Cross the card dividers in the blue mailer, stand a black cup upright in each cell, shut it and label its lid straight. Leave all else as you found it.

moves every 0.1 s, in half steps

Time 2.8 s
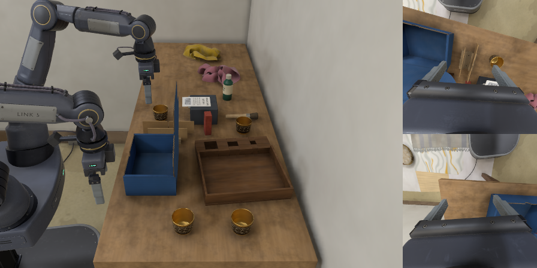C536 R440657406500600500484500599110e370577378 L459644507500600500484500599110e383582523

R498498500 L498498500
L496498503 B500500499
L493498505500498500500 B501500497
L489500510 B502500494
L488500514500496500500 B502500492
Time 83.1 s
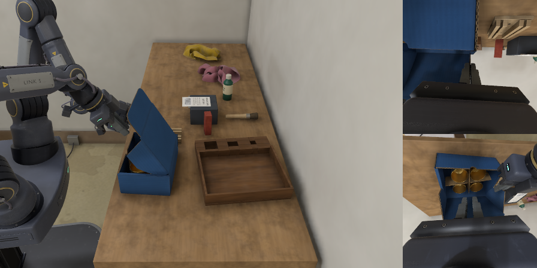C536 R449645453549585520480488597012e374577382 L462663485594534492510495599002e376577515

R481448483482468503500
R486450484480468503500
R488450486480468503504
R488450490480466503500
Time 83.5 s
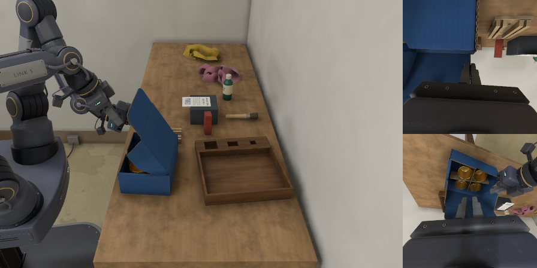C536 R446636450543588520460499592012e370578379 L462663485594534492510495599002e376577515

R493450491480466503510
R497452492480468501500
R501456496480468501507
R512462498480468503500
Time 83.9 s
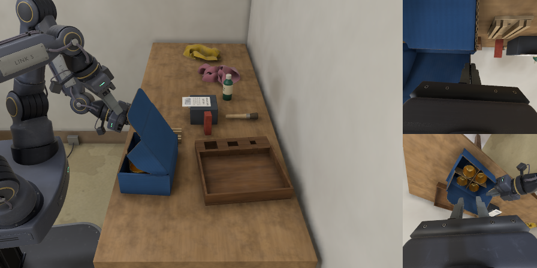C536 R446626449537592516438511578029e372577381 L462663485594534492510495599002e376577515

R520466501482468503506
R531472504482468503500
R537476507480468503506
R544484510480468503500
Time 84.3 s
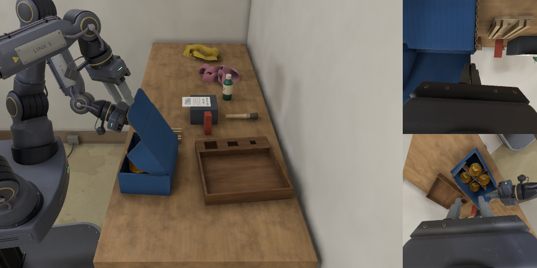C536 R453619450530595511419519555041e380576388 L462663485594534492510495599002e376577515

R546490511482468501504
R547498515482468501500
R545506518482468501500
R540520522480468503500
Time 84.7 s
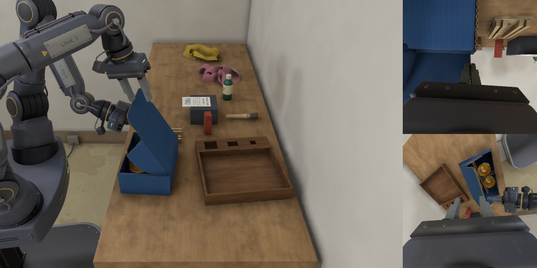C536 R464619453526596504408524530045e391577397 L462663485594534492510495599002e376577515

R530530524482468503500
R518538524484472500500
R503538520488478500500
R482532513492486501500
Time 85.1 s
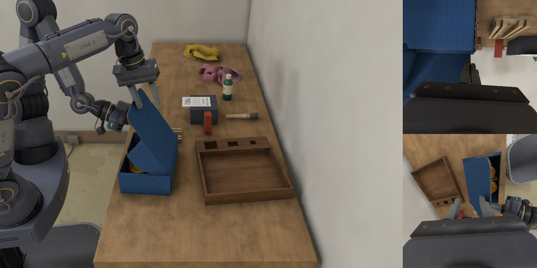C536 R467628458524597498403524510045e398579403 L462663485594534492510495599002e376577515

R466524505
R464528503
R466532503
R472540504
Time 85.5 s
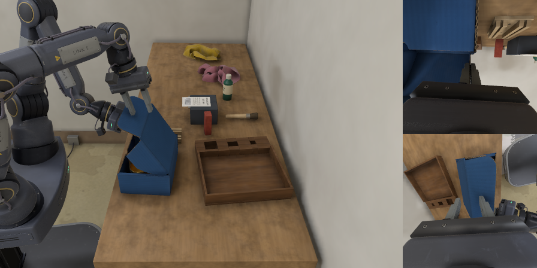C536 R461634458525597498403525508044e395578401 L462664485594533492510495599002e377577515

R482542503
R492544501
R502544500501500504500
R508542501502500512500
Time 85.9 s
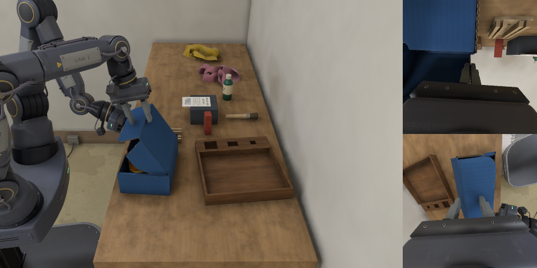C536 R461642458523597498403523508045e396578400 L462664485594533492510495599002e377577515

R512534500502502524500
R512528498503502532500
R510522497503500536500
R506516497503500532500
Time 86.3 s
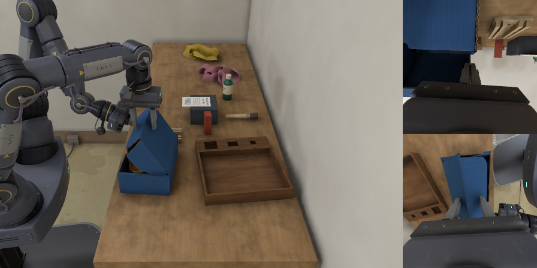C536 R463646458502600500400502508046e405581404 L462664485594534492510495599002e376577515

R506512497502502526500
R502512498501502518500
R500512498499500510500
R500510498499500506500
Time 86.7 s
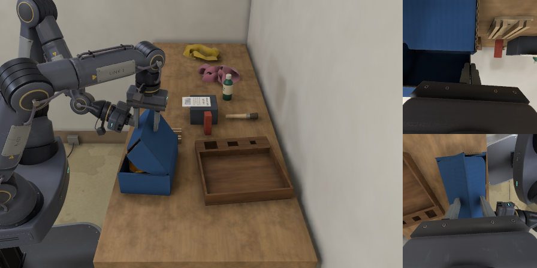C536 R464647458489599501401489508047e410584407 L462664485594534492510495599002e376577515

R499510496501502506500
R497508496501502504500
hold
R498508498
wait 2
L500498500504498499514
hold
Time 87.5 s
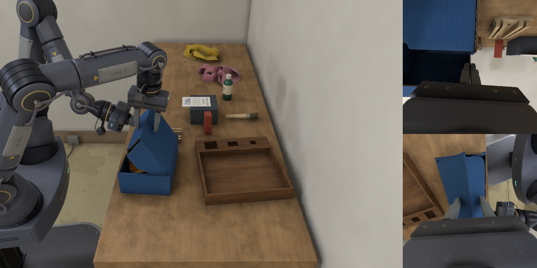C536 R464647458487599501401487508046e411585407 L462664485594534492510495599002e376577515

hold
hold
hold
L498500500
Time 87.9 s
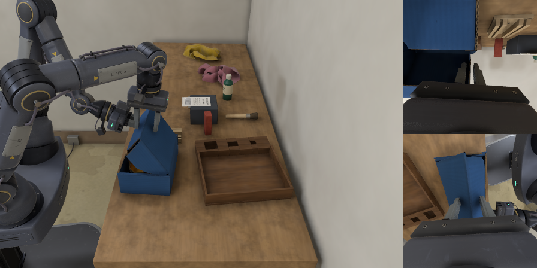C536 R463648458487599501401487508046e411585407 L463663485594533493510494599016e376577515

L486496500
L466488501
L455482511499500504500
L456480529500498512500
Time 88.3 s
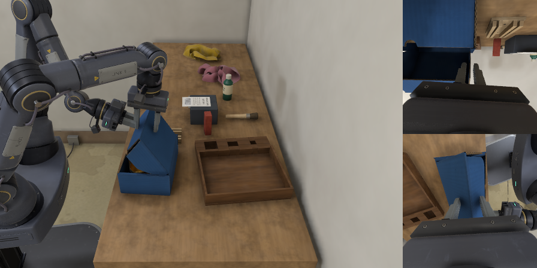C536 R463648458487599502401487508046e411585407 L457661486594535493510494599016e370575518

R497508496500502498500 L466482543501498522500
R495512497499502492500 L483488551500498530500
R493514497498500486500 L497492547501496532503
R492518497499500482500 L501492532500498528500
